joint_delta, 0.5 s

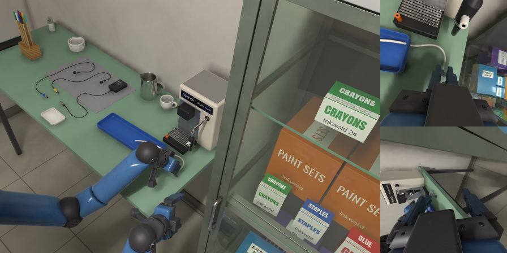R joints -9 8 136 1 -87 74, 563 -136 78, 82 14 -55, -48 -36 -80, 94. L joints -21 40 86 -10 -92 24, 712 13 45, 58 -3 -82, 9 -99 10, 17. Torso joints 460. Camera 107 -497 1047, 57 43 -70, 65 -76 7

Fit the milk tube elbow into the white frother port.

R500500500500501500500 L500490462501551510495
